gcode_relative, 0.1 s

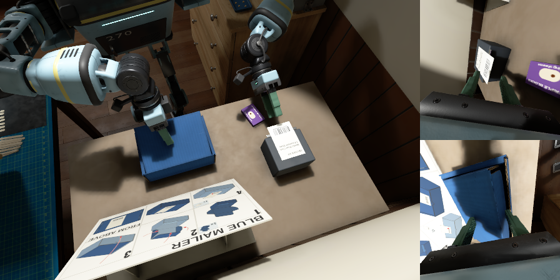R 563 -16 112, 30 11 -95, -95 10 -29, 65. L 623 316 92, 90 -2 -44, -44 5 -90, 44. Base. Camera 888 -14 735, -37 15 -92, 39 92 0

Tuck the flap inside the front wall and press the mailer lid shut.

T1 G91 G1 X-2.4 Y0.0 Z2.3 A0.5 B5.7 C-0.2 S70.3
T2 G91 G1 X11.3 Y-1.6 Z-1.0
